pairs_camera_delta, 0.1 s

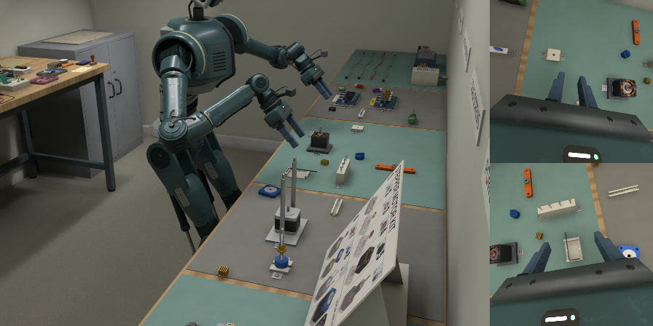R 164 -77 1647, 61 78 13, -30 38 -87, 84. L 320 -263 2034, 61 79 3, -42 36 -83, 26. Base. Camera 714, 0 -92 -40

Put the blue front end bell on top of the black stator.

R: position x=-30 y=+30 z=-37 rotation rx=-0.2 ry=+4.9 rz=+2.5 | base forward=+0 left=+0 turn_left=+0.0
